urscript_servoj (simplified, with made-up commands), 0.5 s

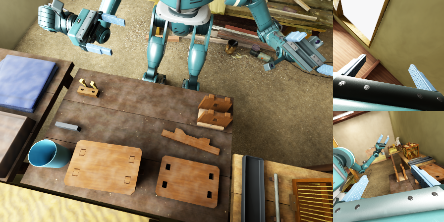R joints 28 26 9 111 -67 90 -36, 410 -161 1008, 4 100 -7, 100 -4 -6, 110. L joints -14 41 28 127 28 11 50, 431 383 1088, 74 -18 65, 45 84 -29, 110. Torso joints 262. Base. Camera 792 72 1397, -40 -6 -92, -20 98 3
right: servoj([0.4935, 0.4491, 0.1542, 1.9333, -1.1703, 1.5776, -0.6259])
right: rq_move(0)
left: servoj([-0.2462, 0.7183, 0.4874, 2.2174, 0.4808, 0.1914, 0.8697])
left: rq_move(0)
set_torso([0.262])
set_base([0.000, 0.000, 0.0000])

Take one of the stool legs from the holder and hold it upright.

right: servoj([0.4915, 0.4487, 0.1544, 1.9326, -1.1707, 1.5781, -0.6283])
left: servoj([-0.0956, 0.9709, 0.2525, 2.1244, -0.0542, 0.6733, 0.1390])
